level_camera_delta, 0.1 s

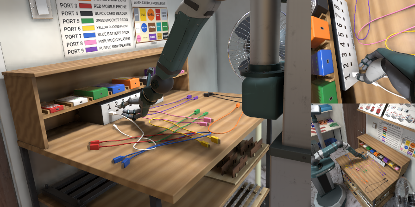R -150 280 1030, -94 15 32, 29 84 46, 20, tips 15 29 124, 24 65 125, 6 65 125. Base. Camera 1117, -2 25 97, 100 8 0

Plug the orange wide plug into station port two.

R519485498500501500500t500500500i501501500m500500500 B500500500
